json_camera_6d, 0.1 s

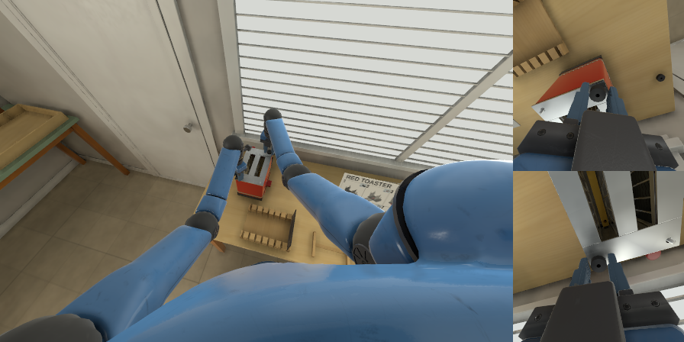R 71 -109 935, 0 56 83, -92 -32 22, 31. L -91 23 849, 0 56 83, -66 -63 42, 31. Base. Camera 914, 0 -56 -83
{"right": {"position": [0.071, -0.109, 0.935], "rotation": [-0.394, 0.759, -0.518, -0.919, -0.325, 0.224], "gripper": 0.031}, "left": {"position": [-0.091, 0.023, 0.849], "rotation": [-0.754, 0.542, -0.370, -0.657, -0.625, 0.422], "gripper": 0.031}, "base": [0.000, 0.000, 0.000]}

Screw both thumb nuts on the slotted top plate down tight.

{"right": {"position": [0.071, -0.110, 0.936], "rotation": [-0.392, 0.760, -0.519, -0.920, -0.323, 0.223], "gripper": 0.000}, "left": {"position": [-0.091, 0.023, 0.848], "rotation": [-0.751, 0.546, -0.373, -0.661, -0.622, 0.420], "gripper": 0.000}, "base": [0.000, 0.000, 0.000]}
